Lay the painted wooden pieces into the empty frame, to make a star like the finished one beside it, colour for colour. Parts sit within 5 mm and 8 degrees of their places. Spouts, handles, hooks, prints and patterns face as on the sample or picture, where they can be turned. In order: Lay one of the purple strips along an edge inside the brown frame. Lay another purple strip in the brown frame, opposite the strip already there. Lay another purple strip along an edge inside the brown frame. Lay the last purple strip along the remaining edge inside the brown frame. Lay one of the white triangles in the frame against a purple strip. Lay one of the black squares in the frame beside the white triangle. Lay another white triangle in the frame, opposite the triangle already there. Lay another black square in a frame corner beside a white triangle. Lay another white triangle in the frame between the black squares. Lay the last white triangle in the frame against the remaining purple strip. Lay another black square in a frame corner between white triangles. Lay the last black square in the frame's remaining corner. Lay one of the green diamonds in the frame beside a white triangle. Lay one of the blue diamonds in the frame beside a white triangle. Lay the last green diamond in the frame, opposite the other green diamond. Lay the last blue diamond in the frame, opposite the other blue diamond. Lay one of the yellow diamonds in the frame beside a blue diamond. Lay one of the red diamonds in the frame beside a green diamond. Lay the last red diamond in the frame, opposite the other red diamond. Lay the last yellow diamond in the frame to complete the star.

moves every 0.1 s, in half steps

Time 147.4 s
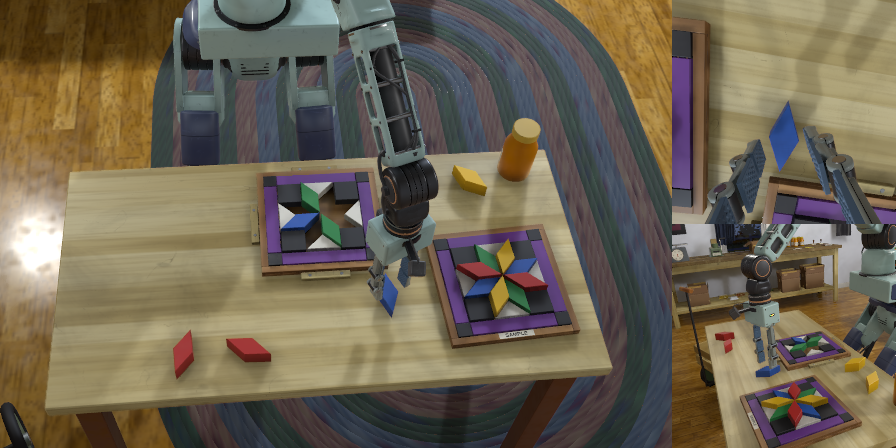C554 R535819449499600500413499450045e509695512

hold
hold
R500512500
R500522500
R500524500
R500516500
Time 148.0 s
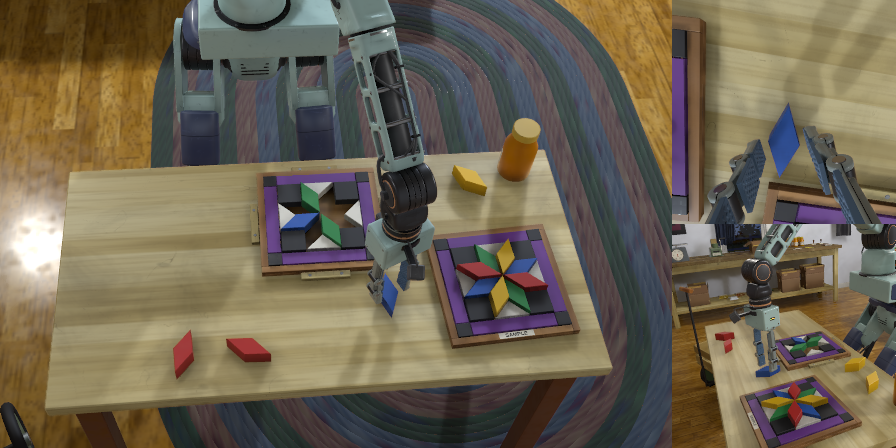C554 R535822449499600500413500450045e509697511

R500510500
R500504500
hold
R500500500500500500482
hold
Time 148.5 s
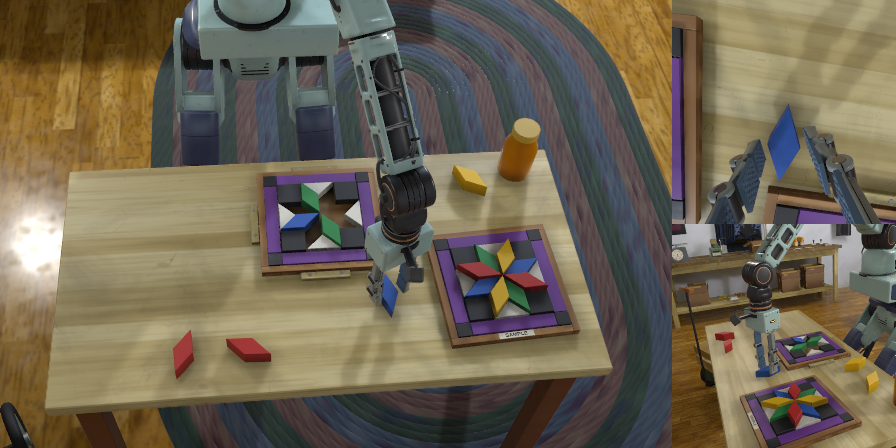C554 R535824449499600500413500450045e509698511

hold
hold
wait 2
R500498500500500500494
R500492500
R499484502500502500500
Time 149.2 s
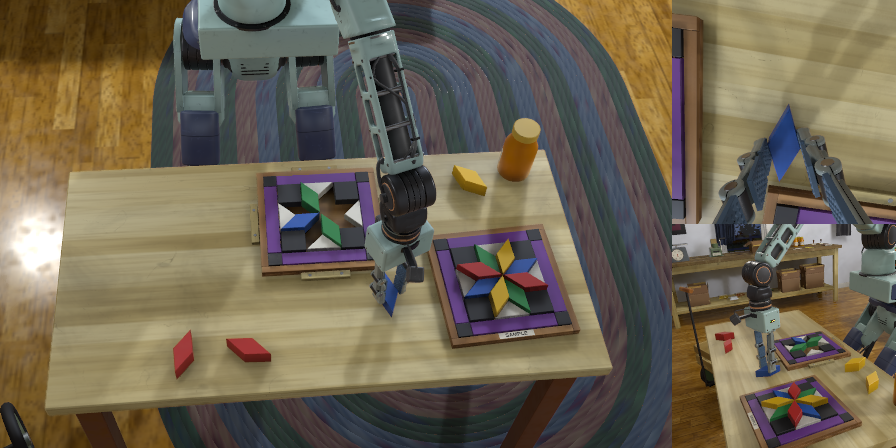C554 R535823449499600500413500450031e509697511

R497470505500516500500
R494460513500530500500
R486458529500536500500
R480462546503538499500
R475472557502538501500
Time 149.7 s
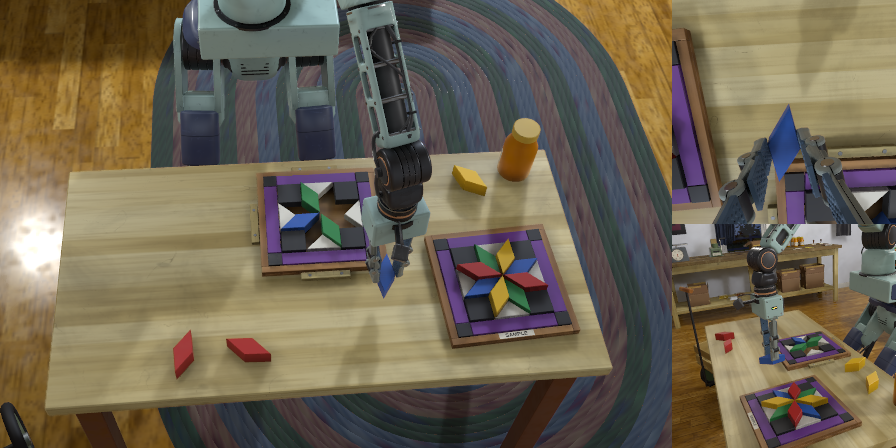C554 R533814455500600500404500474031e508688518

R472480562502538501500
R470488563502536501500
R471494564502536501500
R471498566502538501500
R471498566500538500500
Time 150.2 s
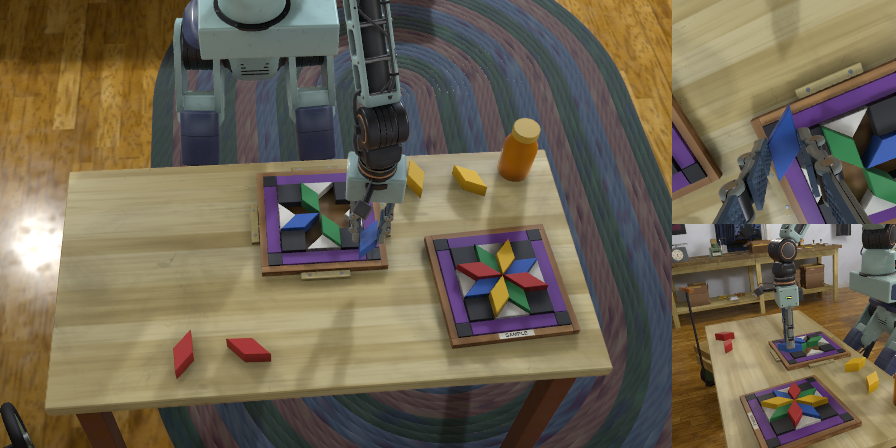C554 R525811472500600500400500509031e507676529

R469500565500538500500
R471502564502538501500
R471506564502536501500
R472508562502536501500
R474510554502538501500
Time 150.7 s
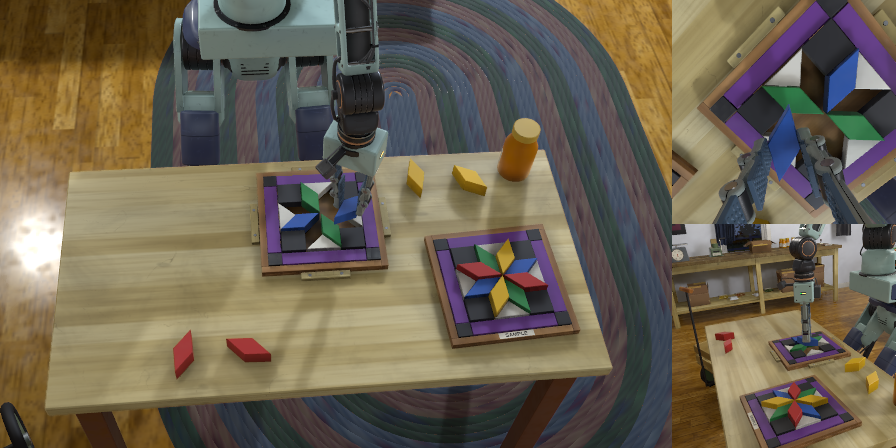C554 R517812489500600500410500543031e505669538

R480512541502536501500
R487514527502530501500
R493512514500524500500
R497508505500514500500
hold
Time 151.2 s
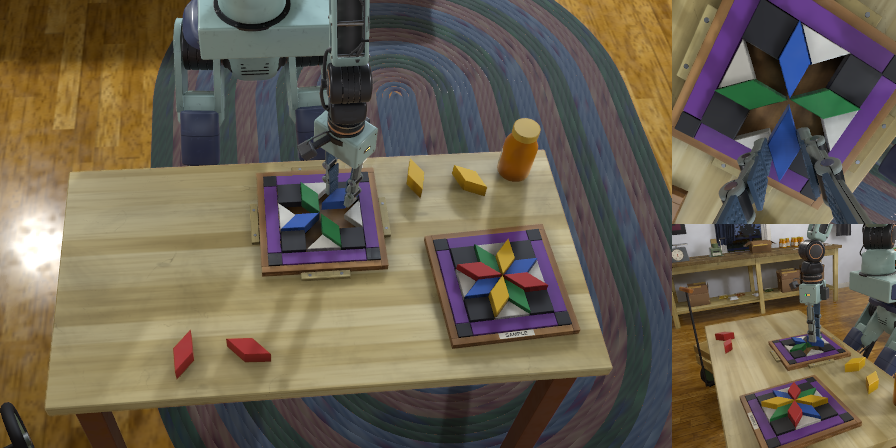C554 R514815496500600500423500564031e506669540

hold
hold
R500502500
R500506500
R500510500
R500512500
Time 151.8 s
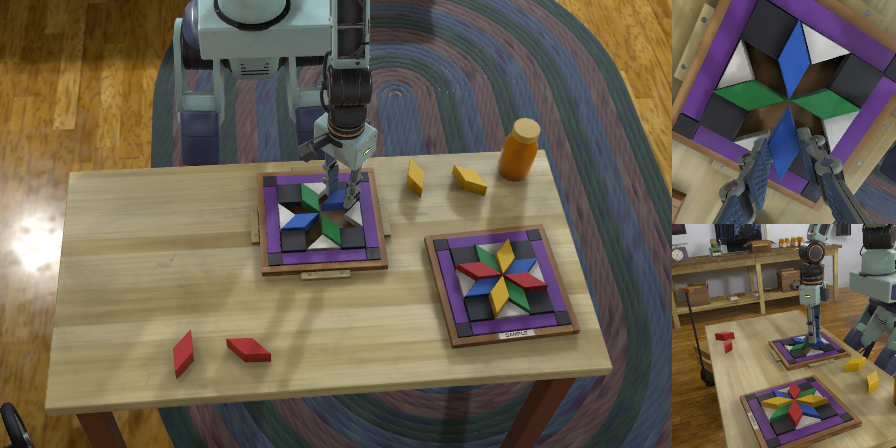C554 R514816496500600501423499564031e507669539

R500510500
R500510500
R500512500
R500512500
R500510500
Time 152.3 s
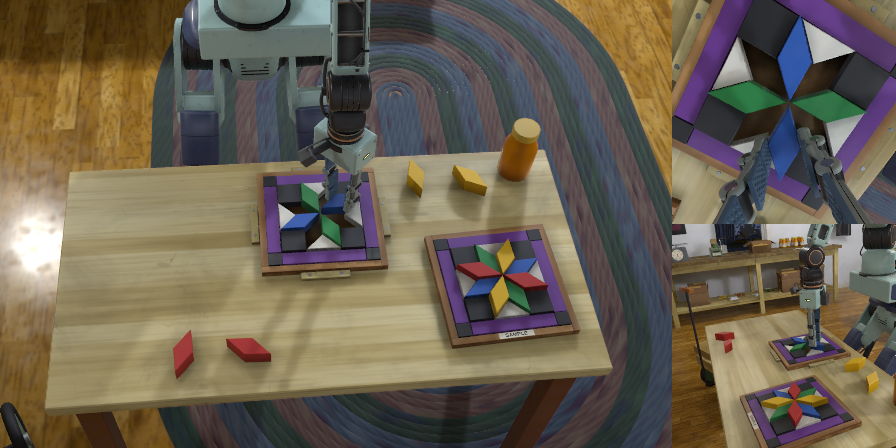C554 R514819496500600501423499564031e507671536

R500510500
R500512500
R500512500
R501508498
R501504498
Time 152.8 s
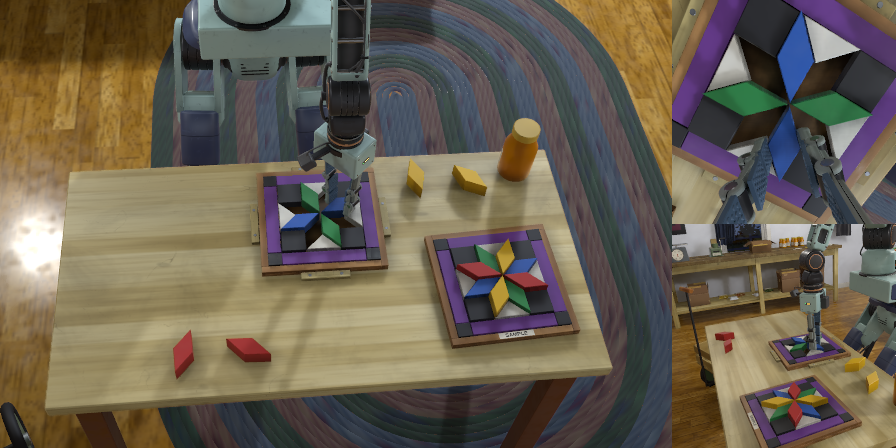C554 R514822496500600501423499564031e508673534

hold
hold
R500502500500500500510
R500502500500500500508
hold
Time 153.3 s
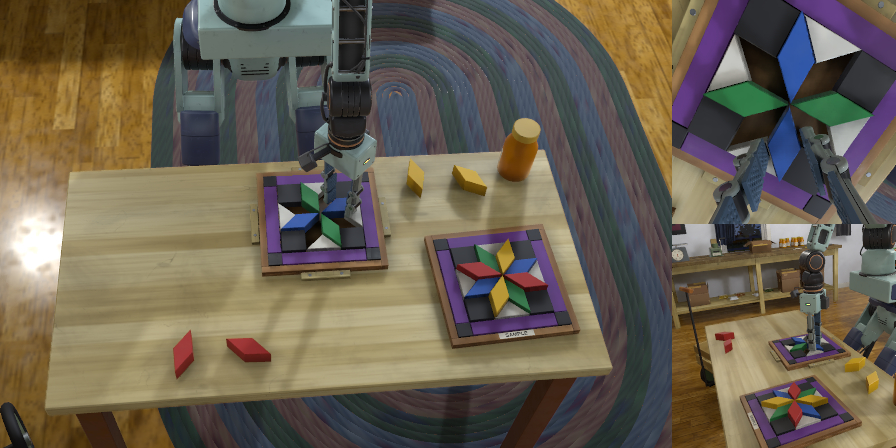C554 R514822496499600500423499564039e509673534

hold
R500494500
R500484500
R508476506500494500500
R524472514500484500500
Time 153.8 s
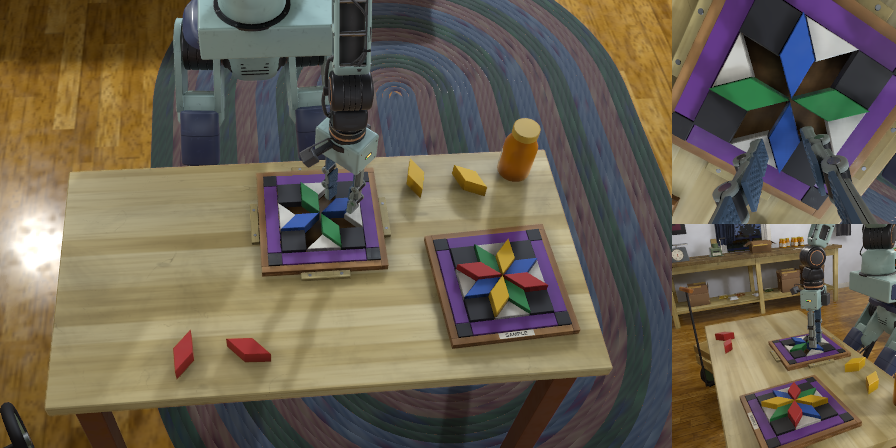C554 R514819496500600500422499563039e508671537

R546476524500476500506
R565484536500474500500
R578490542500474500500
R581496543500474500500
R579500543500476500500
